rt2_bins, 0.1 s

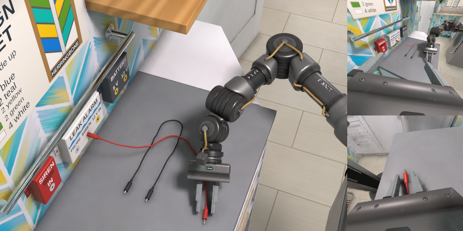R 434 -83 886, -20 76 -62, 97 26 0, 28. L 516 245 1155, 41 -86 -30, -91 -37 -20, 110. Camera 253 537 2020, 26 -60 -76, -93 -38 -2

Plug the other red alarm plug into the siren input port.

0 128 128 125 128 127 125 190 128 128 128 128 128 128 0
